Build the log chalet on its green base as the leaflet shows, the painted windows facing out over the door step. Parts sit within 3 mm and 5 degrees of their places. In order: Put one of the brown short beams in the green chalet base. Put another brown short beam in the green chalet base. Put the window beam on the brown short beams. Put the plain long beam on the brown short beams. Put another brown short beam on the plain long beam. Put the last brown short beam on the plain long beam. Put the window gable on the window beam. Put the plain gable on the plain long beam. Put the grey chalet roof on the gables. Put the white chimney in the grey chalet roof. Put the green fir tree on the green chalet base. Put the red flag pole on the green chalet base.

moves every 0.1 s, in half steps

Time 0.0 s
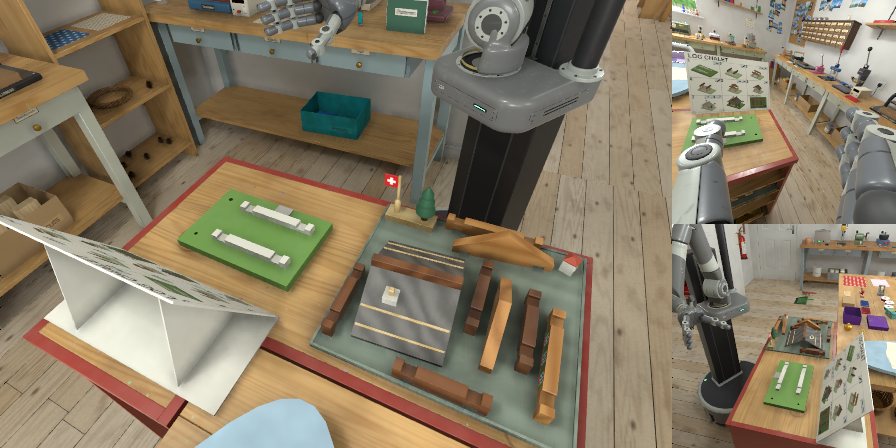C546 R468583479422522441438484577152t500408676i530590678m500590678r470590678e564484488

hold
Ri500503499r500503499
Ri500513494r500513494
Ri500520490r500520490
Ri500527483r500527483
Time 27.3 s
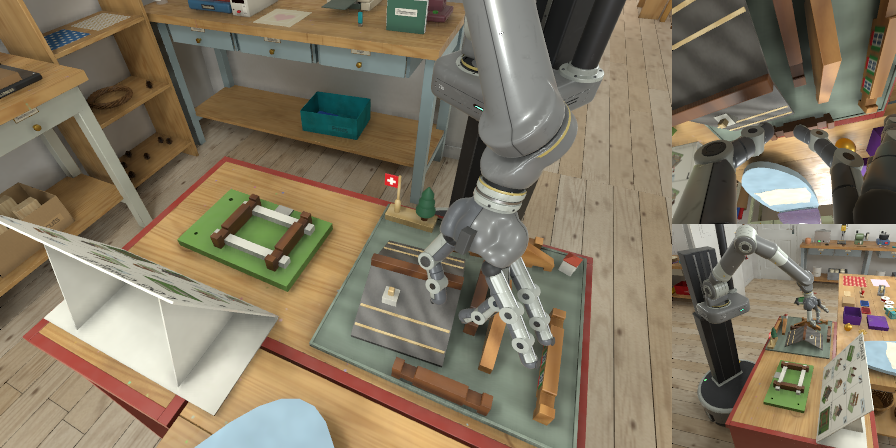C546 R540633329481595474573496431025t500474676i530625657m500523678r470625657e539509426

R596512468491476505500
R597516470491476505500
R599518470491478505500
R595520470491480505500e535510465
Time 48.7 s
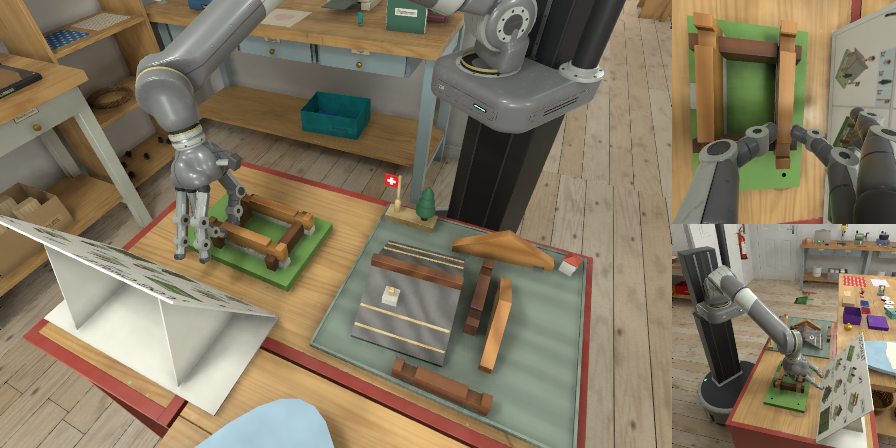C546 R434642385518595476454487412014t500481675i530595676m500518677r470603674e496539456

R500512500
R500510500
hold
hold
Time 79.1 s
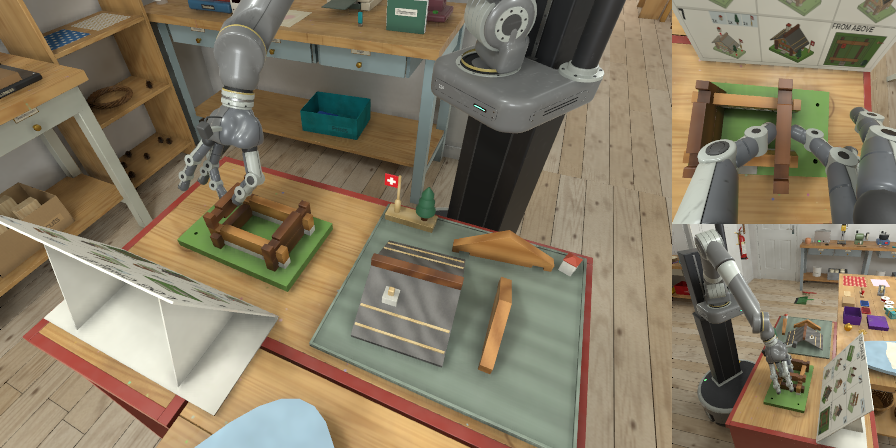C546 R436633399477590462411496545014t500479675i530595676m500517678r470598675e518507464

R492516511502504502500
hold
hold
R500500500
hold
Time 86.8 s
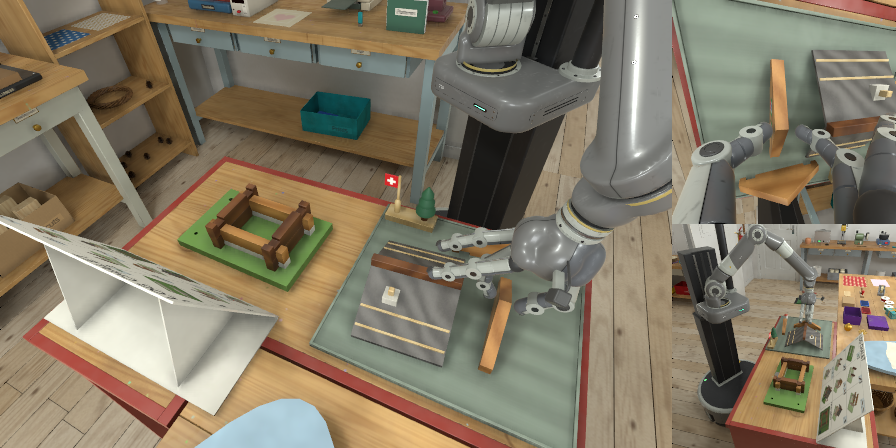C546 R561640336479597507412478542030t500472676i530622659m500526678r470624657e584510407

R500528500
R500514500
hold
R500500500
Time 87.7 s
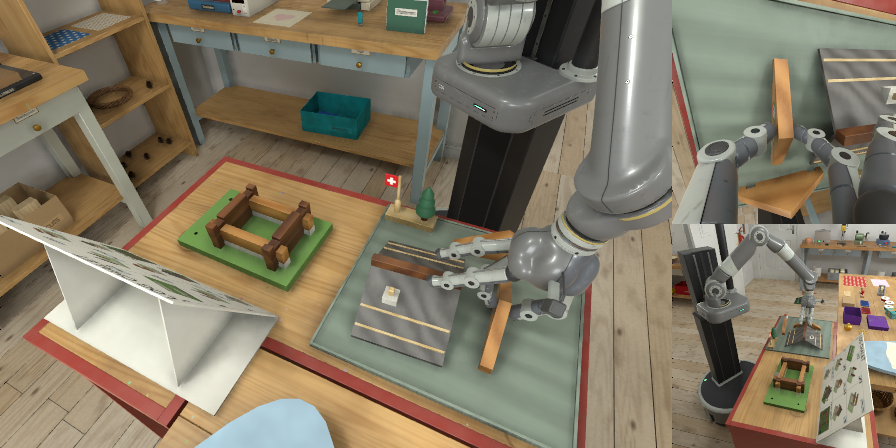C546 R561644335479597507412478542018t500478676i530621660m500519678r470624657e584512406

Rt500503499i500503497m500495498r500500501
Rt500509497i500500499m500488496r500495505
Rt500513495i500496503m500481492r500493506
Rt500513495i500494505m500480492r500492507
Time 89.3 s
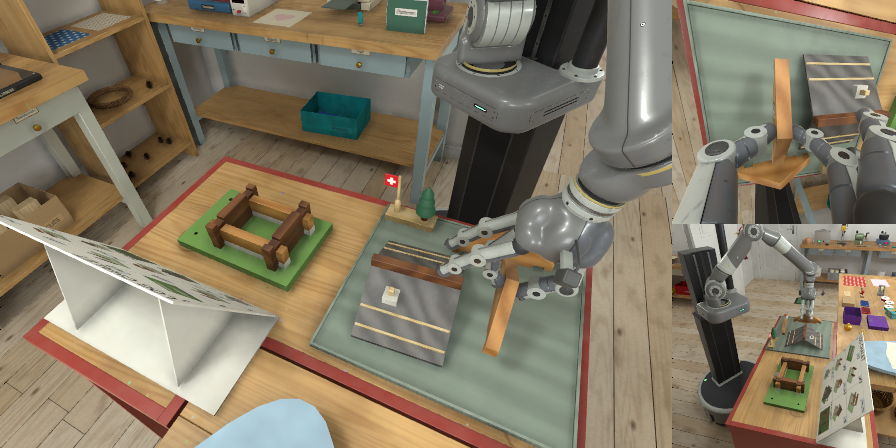C546 R559627337478597505411478539014t500479675i530601674m500517677r470601673e583504414

R434426536500476498500r500496502
R423440541502470498500i500497501
R416450545502468498500i500496501
R414458549500466498500
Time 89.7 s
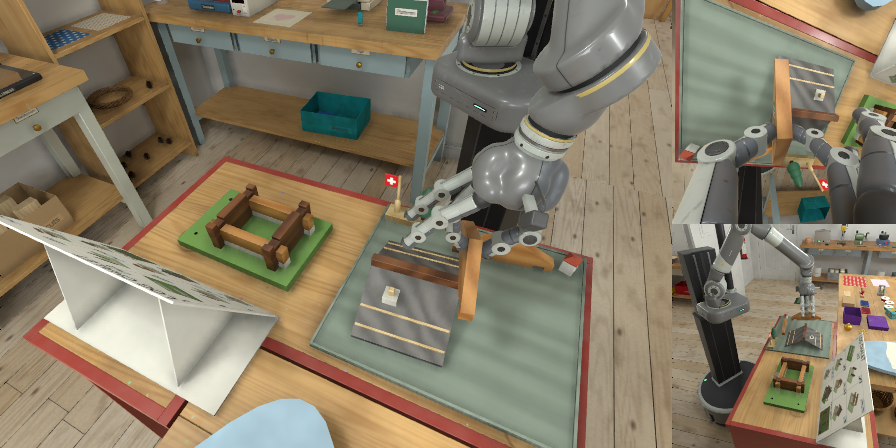C546 R543613345479598501404479519014t500479675i530597675m500517677r470598675e576495428

R412464551500466500500i500498501r500498501
R412468551502466500500
R412474551502464500500
R413478553502464498500
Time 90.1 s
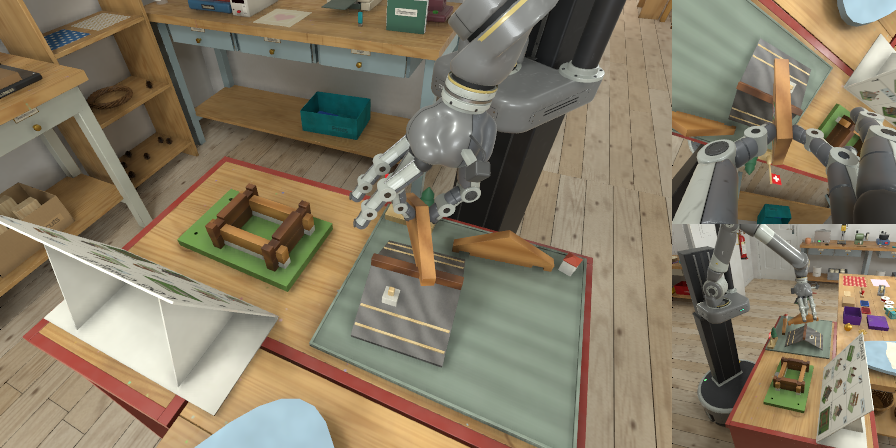C546 R523607356480598495402480492014t500479675i530595676m500517677r470597676e570490439

R411482555502464498500
R413486555500464498500
R415490555500464500500
R415490555500464500500
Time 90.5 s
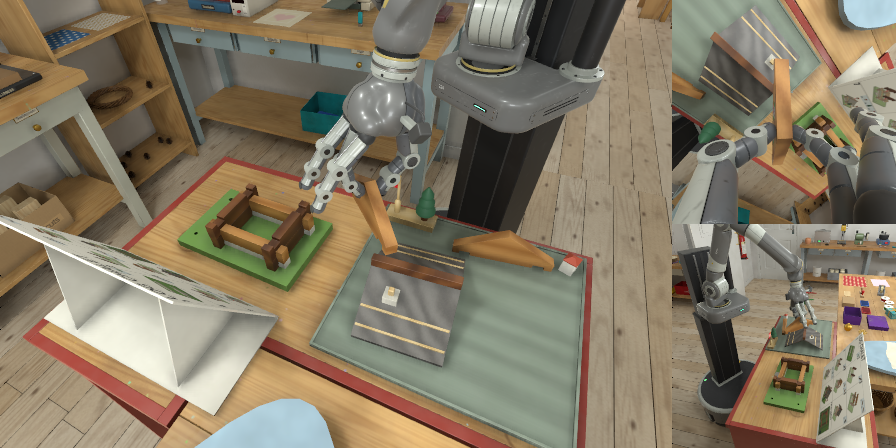C546 R504603368484598490408481465014t500479675i530595676m500517677r470597676e564488447

R415494557502464498500
R413498557502464498500
R415504557502464500500
R416510559500464500500
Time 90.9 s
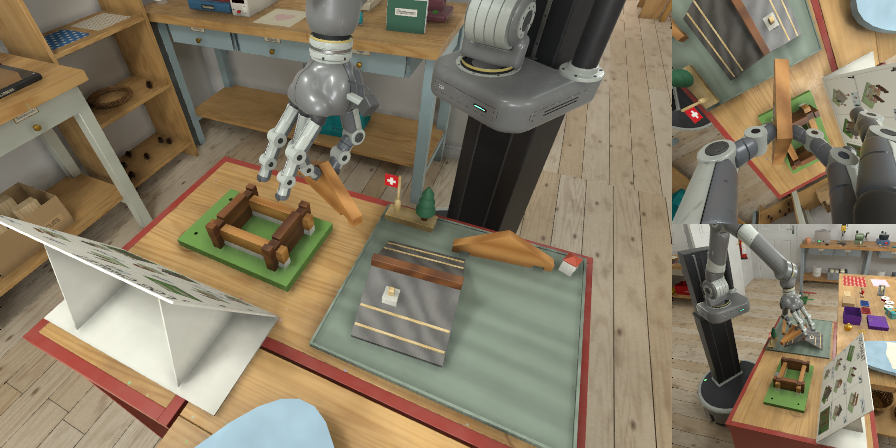C546 R486603381488598487421483441014t500479675i530595676m500517677r470596676e557489450

R416514561500464500500
R416520563502464500500
R418530560502464500500
R425540555502466500500
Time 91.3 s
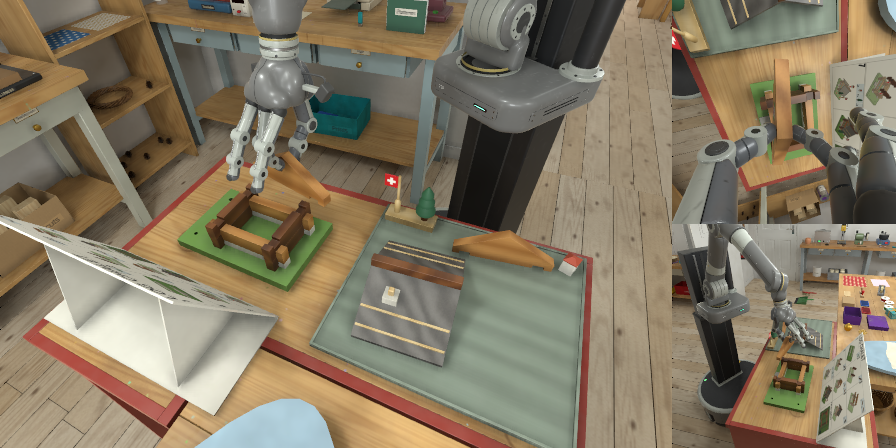C546 R467608394493599485440484422014t500479675i530595676m500517677r470596676e545493452

R438550545500472500500
R455554535500480500500
R475550522500490502500
R489538510500496502500
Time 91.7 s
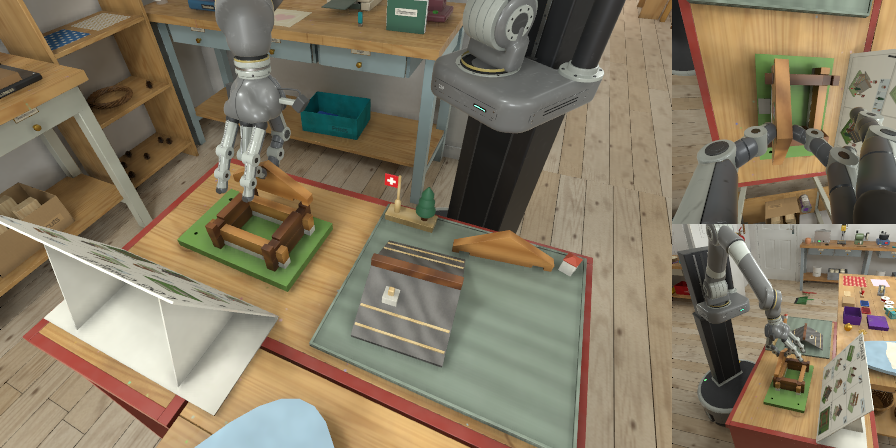C546 R457619402496599485453485413014t500479675i530595676m500517677r470596676e534498453

R498522502
R498506500
hold
hold
hold
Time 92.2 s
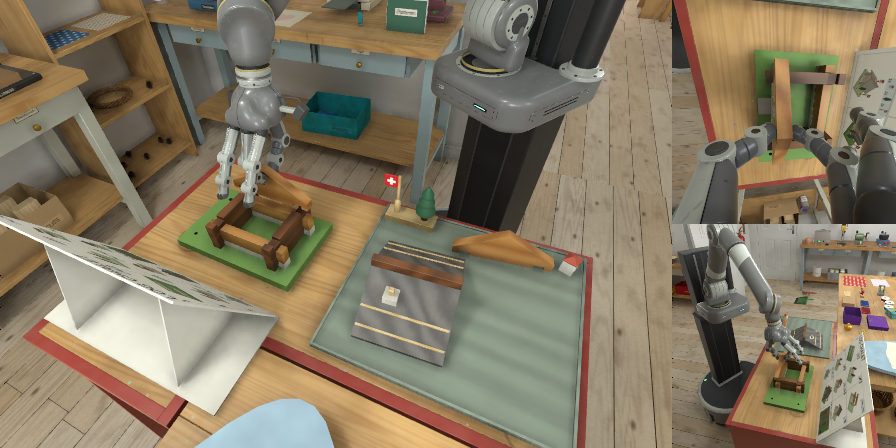C546 R457622402495599485454484413014t500479675i530595676m500517677r470596676e532499452

hold
R500498500500498500500
hold
R500500500
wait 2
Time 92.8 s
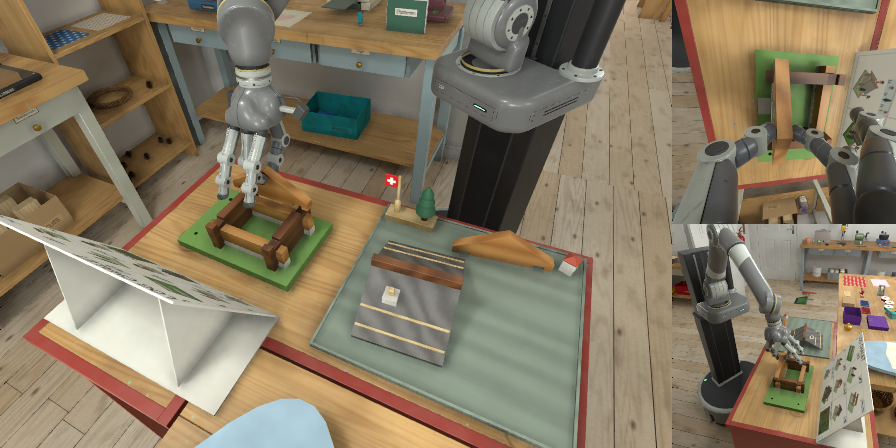C546 R457622402496599485455485412014t500479675i530595676m500517677r470596676e532499452

hold
R500504500498500500500
R498510500496500501500
R498512500
R498512500t500514495m500483494
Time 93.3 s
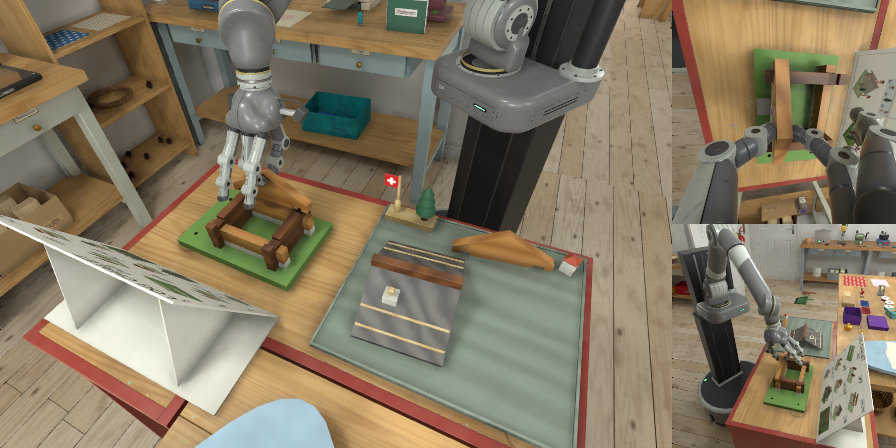C546 R456624402495598483455483413014t500479675i530595676m500517677r470596676e531500453

R500510498
R502510500
R500510500
R500510500
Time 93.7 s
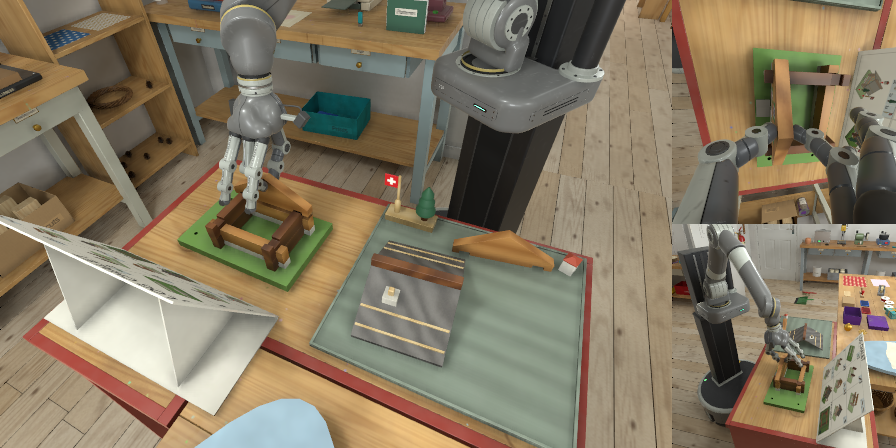C546 R456626402495598483455483413014t500480675i530595676m500517678r470596676e530501452

R500510500
R502512500
hold
R500502500
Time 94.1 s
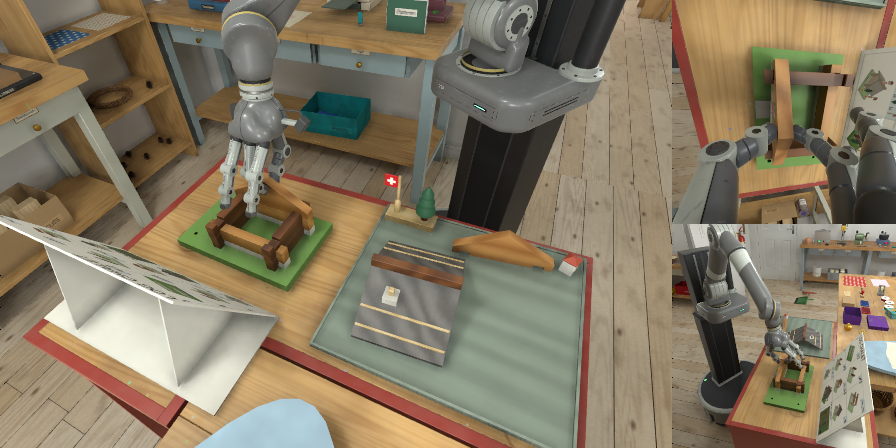C546 R456628402495598483455483413014t500480675i530595676m500517678r470596676e529501452

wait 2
Rt500506498m500490497
Rt500500499m500499500
Rt500498500m500501500
Rt500497500m500503500
Rt500497500m500504499
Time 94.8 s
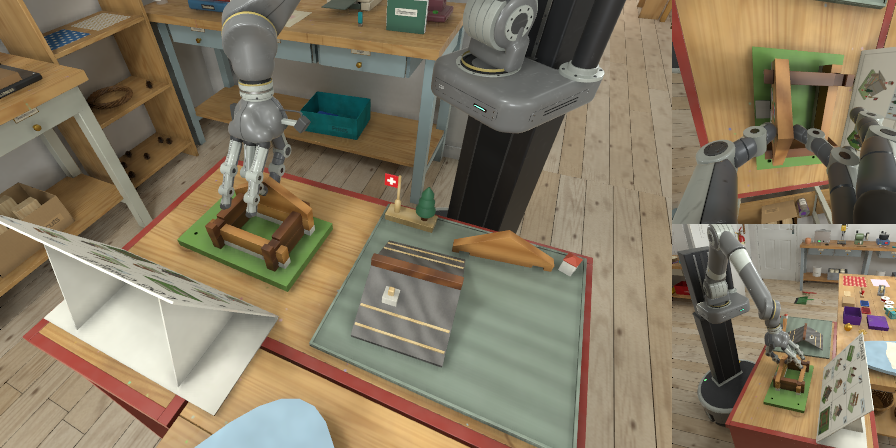C546 R456629402495598483455483413019t500477675i530595676m500520678r470596676e529501452

Rt500495500i500509496m500506499r500508496
Rt500495500i500519490m500505500r500516491
Rt500497501i500519489r500521487
Ri500514490r500517487
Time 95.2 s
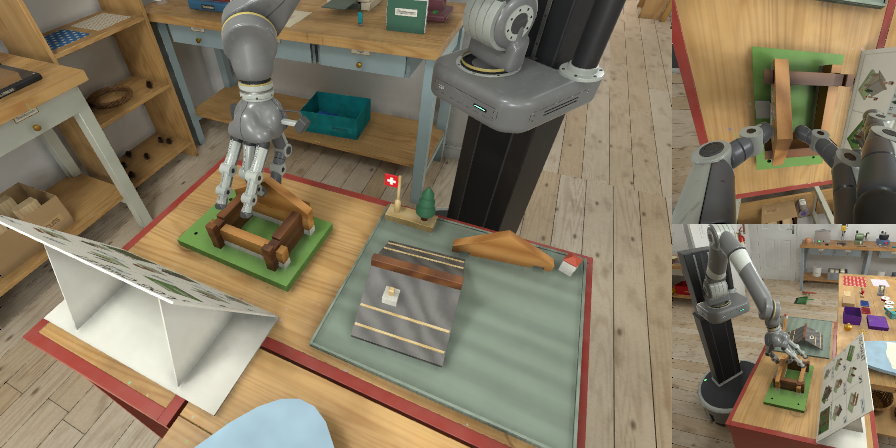C546 R456629402495598483455483413029t500473675i530611668m500525678r470611668e529502452

Ri500509493r500510492
Ri500510492r500508494
hold
hold
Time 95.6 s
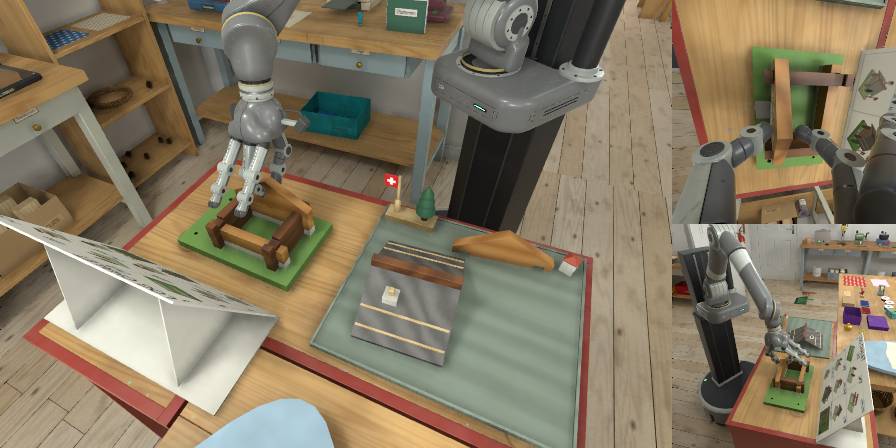C546 R456629402495598483455483413030t500472676i530623659m500525678r470624658e529501452

R502482500i500502498r500501499
R506464499500500502500
R527456494503500504500
R553456488505498505500i500502498
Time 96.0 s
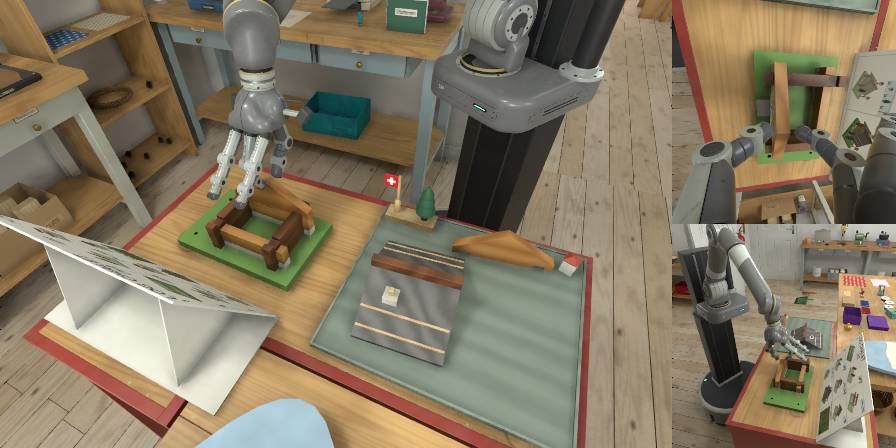C546 R459623402494598484455483412030t500472676i530623659m500525678r470623658e534498453

R578464481507498507500
R596474478507498507500i500503497
R604486477507498509500
R606492477509498509500
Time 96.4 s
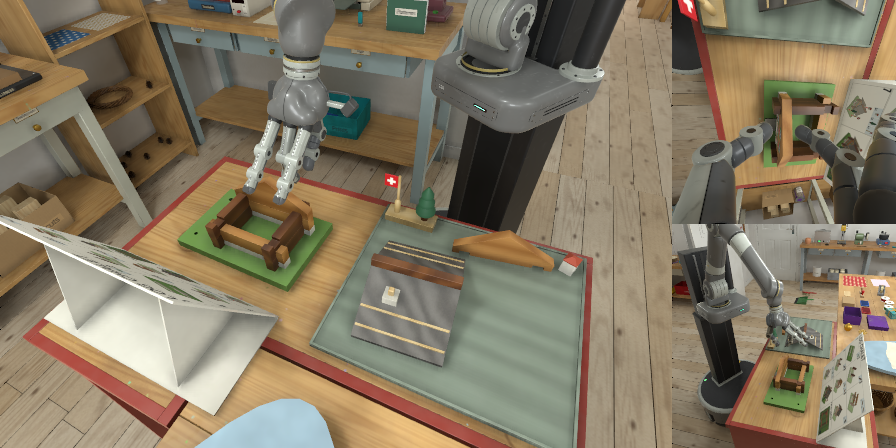C546 R478617397488599488457484411030t500472676i530622659m500525678r470623658e550490453

R605498475509498509500
R605500475509498509500
R605504475509498509500
R605506475507496509500
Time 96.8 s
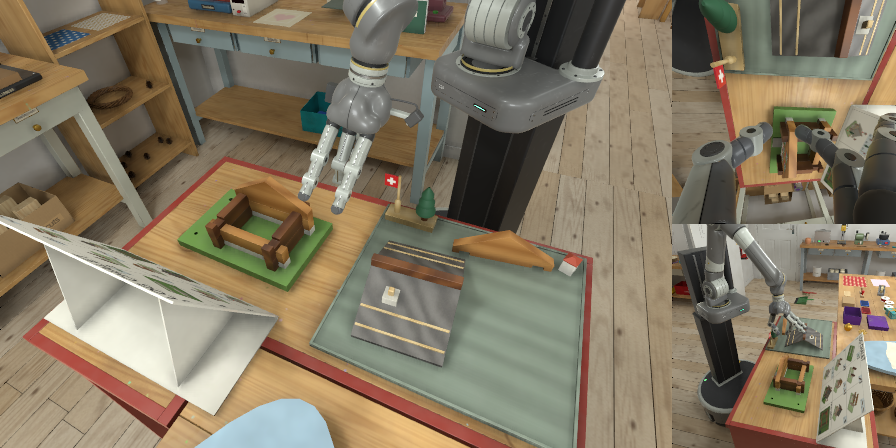C546 R501616392480598494460487409030t500472676i530622659m500525678r470623658e564486454

R603510475507496509500
R603510475509498509500
R603514475509498509500
R603516473507498509500
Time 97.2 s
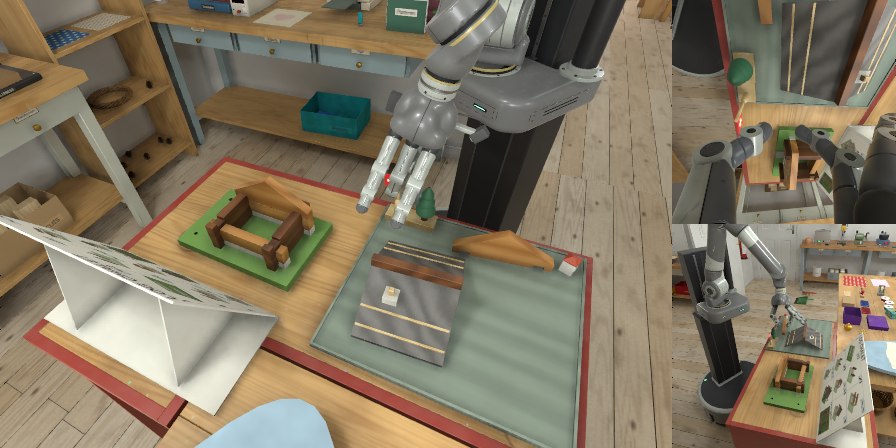C546 R524619386473596500463489408030t500472676i530622659m500525678r470623658e571485453

R603518473507498509500
R603518473507496509500
R603522473507496509500
R601524473507498509500
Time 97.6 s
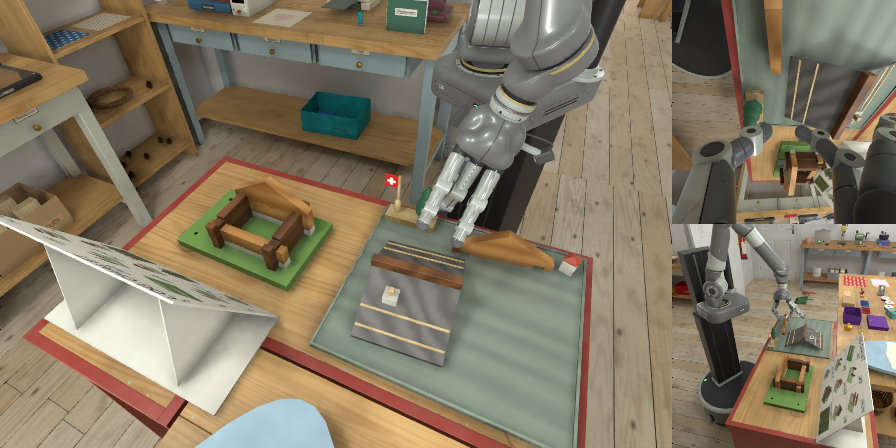C546 R547623380466594504465491407030t500472676i530622659m500525678r470623658e576487446

R601528473507496509500
R597532474507496509500
R585536476505498507500
R570538480505498505500
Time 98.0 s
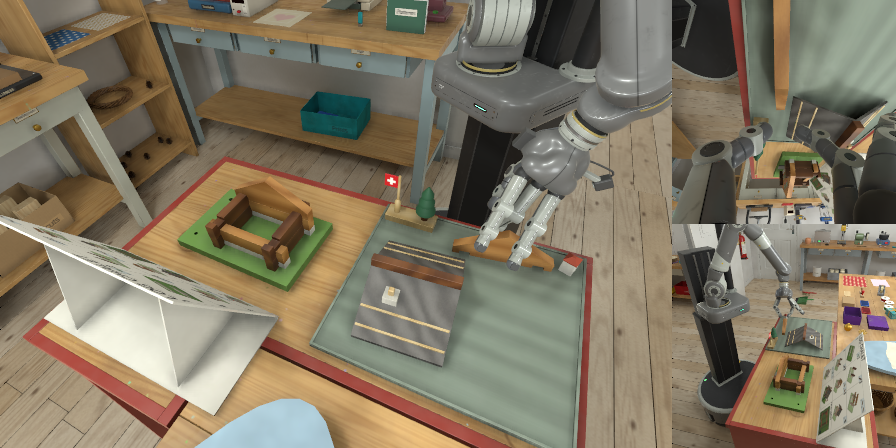C546 R567630375459591508468494406030t500472676i530622659m500525678r470623658e582492432

R549536487503498504500
R527530494500498502500
R512518498
hold
